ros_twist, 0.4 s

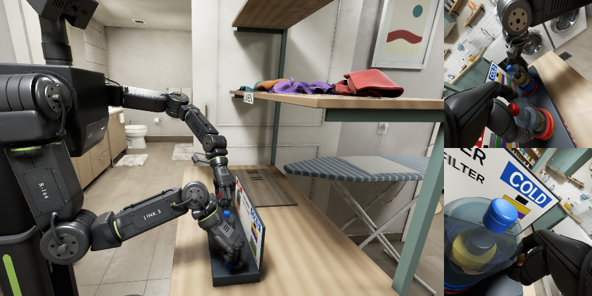R 495 -276 56, 1 0 -100, 80 -60 0, 19, tips 12 23 104, 20 54 105, 6 55 106, -9 35 48, -18 35 43. L 510 -79 122, 0 0 -100, -20 98 0, 50, tips 13 -8 104, 20 -71 105, 5 -70 105, -8 -34 48, -18 -34 44. Base. Camera 366 -721 493, 21 94 -27, 98 -21 2

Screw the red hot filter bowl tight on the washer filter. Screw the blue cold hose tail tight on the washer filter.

right_twist: {linear: {x: -0.001, y: -0.001, z: 0.000}, angular: {x: 0.00, y: 0.01, z: -0.01}}
right_gripper: {position: 0.004}
right_thumb: {thumb_x: 0.001, thumb_y: 0.003, thumb_z: -0.001}
right_index: {index_x: -0.001, index_y: -0.007, index_z: -0.003}
right_middle: {middle_x: 0.000, middle_y: -0.005, middle_z: -0.003}
right_ring: {ring_x: 0.000, ring_y: 0.000, ring_z: 0.000}
right_little: {little_x: 0.000, little_y: 0.000, little_z: 0.000}
left_twist: {linear: {x: 0.000, y: 0.000, z: 0.000}, angular: {x: 0.00, y: 0.00, z: 0.00}}
left_gripper: {position: 0.035}
left_thumb: {thumb_x: 0.000, thumb_y: 0.000, thumb_z: 0.000}
left_index: {index_x: 0.000, index_y: 0.000, index_z: 0.000}
left_middle: {middle_x: 0.000, middle_y: 0.000, middle_z: 0.000}
left_ring: {ring_x: 0.000, ring_y: -0.003, ring_z: -0.003}
left_little: {little_x: -0.001, little_y: -0.002, little_z: -0.002}
cmd_vel: {linear: {x: 0.000, y: 0.000}, angular: {z: 0.000}}
